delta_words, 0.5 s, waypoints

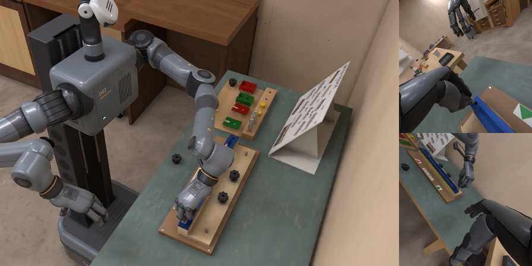R -271 997 664, 0 100 0, 100 0 -9, 96, tips 17 -13 122, 29 106 123, 6 107 125, -18 107 121. L 18 1075 734, -4 100 -5, 69 6 72, 0, tips 17 -39 123, 24 -51 124, 6 -53 124, -13 -42 58. Camera 1179, 4 70 71, 100 -6 0

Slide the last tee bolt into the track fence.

R left 1t500500500i500500500m500500500r500500500 L down 15 near 1 tipaway 0 open 1t501494498i500503499m500502499r500500501
